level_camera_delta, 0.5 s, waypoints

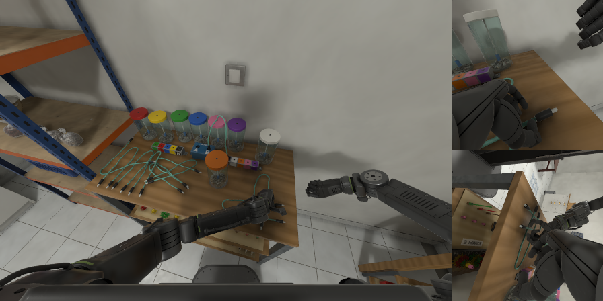R 355 581 309, -29 66 69, -85 14 -50, 16, tips 14 20 90, 14 59 91, 5 36 62, -8 34 55, -18 33 50. L 209 655 266, 49 87 -6, -13 0 -99, 11, tips 15 -22 91, 15 -56 92, 5 -37 62, -8 -34 55, -18 -33 50. Base. Head 0 49. Camera 672, 0 75 66, 100 0 0

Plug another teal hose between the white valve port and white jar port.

R500500500500500500501t500499500i500501500m500500500r500500500l501500499 L505520499500500499490t500495500i501510500m500500500l500500500 B500500500 E501500
